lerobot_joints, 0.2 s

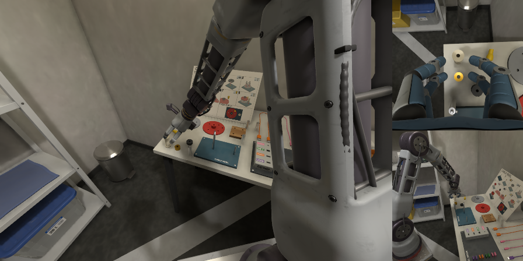R joints -10 24 120 65 27 -16, 832 197 89, 28 47 -84, 85 -52 0, 43, tips 18 -29 147, 18 30 146, -18 30 146, -18 -30 147. Torso joints 331. Base. Head -10 39. Camera 322 175 514, 77 -14 -63, -17 -98 0
{"j1.pos": -9.9, "j2.pos": 24.1, "j3.pos": 120.4, "j4.pos": 64.9, "j5.pos": 27.1, "j6.pos": -15.7, "grip.pos": 34, "thumb_x.pos": 18.4, "thumb_y.pos": -29.5, "thumb_z.pos": 146.6, "index_x.pos": 18.4, "index_y.pos": 29.6, "index_z.pos": 146.5, "middle_x.pos": -18.4, "middle_y.pos": 29.6, "middle_z.pos": 146.5, "ring_x.pos": -18.4, "ring_y.pos": -29.6, "ring_z.pos": 146.5, "t1.pos": 330.7, "forward.pos": 0.0, "left.pos": 0.0, "turn_left.pos": 0.0, "pan.pos": -10.0, "tilt.pos": 38.8}

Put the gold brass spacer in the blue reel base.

{"j1.pos": -9.9, "j2.pos": 25.5, "j3.pos": 120.8, "j4.pos": 68.5, "j5.pos": 26.3, "j6.pos": -19.7, "grip.pos": 35, "thumb_x.pos": 18.4, "thumb_y.pos": -29.7, "thumb_z.pos": 146.6, "index_x.pos": 18.4, "index_y.pos": 29.9, "index_z.pos": 146.6, "middle_x.pos": -18.4, "middle_y.pos": 29.9, "middle_z.pos": 146.6, "ring_x.pos": -18.4, "ring_y.pos": -29.9, "ring_z.pos": 146.6, "t1.pos": 330.7, "forward.pos": -0.2, "left.pos": 0.0, "turn_left.pos": 0.0, "pan.pos": -10.0, "tilt.pos": 38.8}
